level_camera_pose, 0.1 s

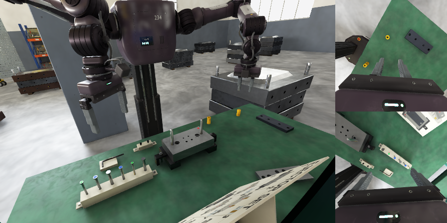R -181 209 394, 0 100 0, -41 0 -91, 110. L 377 279 754, 8 99 12, 81 1 -58, 40. Base. Camera 481, -3 45 89, 100 7 0
R455552349500600500459500409110 L594570439508599512581501442040 B500500500

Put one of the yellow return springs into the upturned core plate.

L596580446512599512566500425040
